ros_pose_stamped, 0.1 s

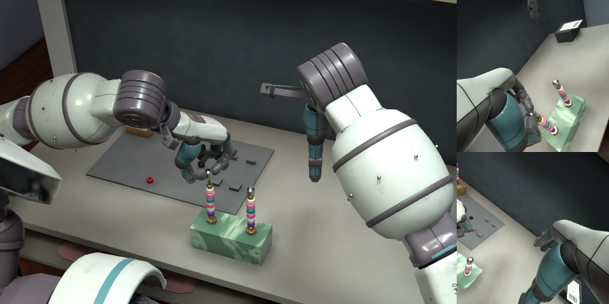R 590 -403 306, 0 0 -100, 100 0 0, 119, tips 21 -14 152, 30 130 154, 6 130 155. L 606 -175 182, 1 -1 -100, -77 64 -1, 3, tips 24 -42 133, 27 -74 135, 9 -55 81. Base. Camera -407 -519 1071, 76 22 -61, 26 -96 -3
right_pose: {position: {x: 0.5898, y: -0.4027, z: 0.3059}, orientation: {x: 0.707, y: 0.707, z: 0.000, w: 0.000}}
right_gripper: {position: 0.1190}
right_thumb: {thumb_x: 0.0213, thumb_y: -0.0136, thumb_z: 0.1519}
right_index: {index_x: 0.0299, index_y: 0.1296, index_z: 0.1536}
right_middle: {middle_x: 0.0058, middle_y: 0.1303, middle_z: 0.1545}
left_pose: {position: {x: 0.6064, y: -0.1749, z: 0.1823}, orientation: {x: -0.422, y: 0.906, z: -0.006, w: 0.002}}
left_gripper: {position: 0.0025}
left_thumb: {thumb_x: 0.0244, thumb_y: -0.0415, thumb_z: 0.1332}
left_index: {index_x: 0.0267, index_y: -0.0738, index_z: 0.1348}
left_middle: {middle_x: 0.0088, middle_y: -0.0551, middle_z: 0.0811}
base: {forward: 0.0000, left: 0.0000, turn_left: 0.000}

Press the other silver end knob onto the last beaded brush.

right_pose: {position: {x: 0.5900, y: -0.4029, z: 0.3058}, orientation: {x: 0.707, y: 0.707, z: 0.000, w: 0.000}}
right_thumb: {thumb_x: 0.0212, thumb_y: -0.0135, thumb_z: 0.1519}
right_index: {index_x: 0.0300, index_y: 0.1295, index_z: 0.1536}
left_pose: {position: {x: 0.6063, y: -0.1759, z: 0.1793}, orientation: {x: -0.421, y: 0.907, z: -0.007, w: 0.002}}
left_gripper: {position: 0.0004}
left_thumb: {thumb_x: 0.0244, thumb_y: -0.0455, thumb_z: 0.1322}
left_index: {index_x: 0.0278, index_y: -0.0698, index_z: 0.1338}
left_middle: {middle_x: 0.0088, middle_y: -0.0551, middle_z: 0.0801}
